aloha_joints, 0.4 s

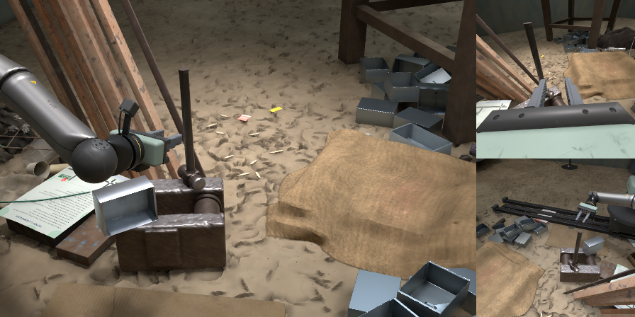R joints -2 102 -65 116 3 -100 -110, 479 -387 360, 93 -24 -26, -25 -97 0, 33. Torso joints 77. Base. Camera -538 -801 951, 83 22 -51, 24 -97 -2
[-0.041, 1.778, -1.136, 2.028, 0.055, -1.742, -1.918, 0.30, 0.077, 0.000, 0.000, 0.000]

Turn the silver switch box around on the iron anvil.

[-0.043, 1.772, -1.143, 2.035, 0.049, -1.744, -1.913, 0.30, 0.031, 0.000, 0.000, 0.000]
